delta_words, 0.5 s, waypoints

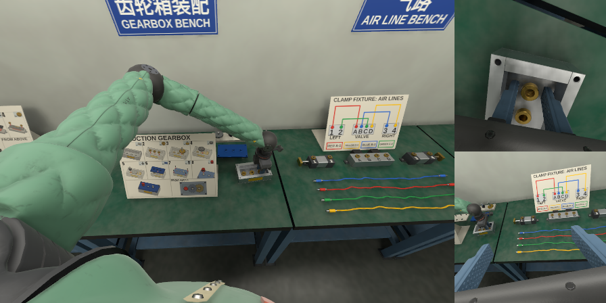R 655 219 107, -17 50 85, 98 -1 20, 110. L 165 747 555, 0 100 0, 15 0 -99, 33. Base. Head 16 47. Camera 1591, 0 74 68, 100 0 0

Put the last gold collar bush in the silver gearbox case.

R right 0 tipaway 0 L up 16 away 1 tipaway 0 close 4 B500500500 E500500
